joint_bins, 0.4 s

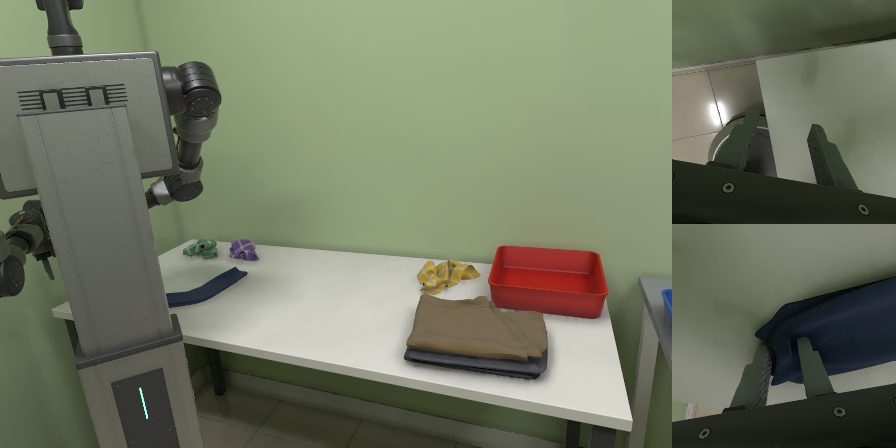R joints 45 -2 -98 71 -73 -40 0, 330 -6 15, -2 -7 -100, -31 -95 7, 28. L joints -1 2 -13 112 -8 -99 42, 426 180 132, 21 -1 -98, 34 -94 8, 50. Torso joints 931. Base. Camera -1159 -72 636, 88 -38 -30, -42 -91 -8

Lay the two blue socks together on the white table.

128 131 128 132 127 127 130 42 128 128 128 128 128 128 128 116 128 128 128 128
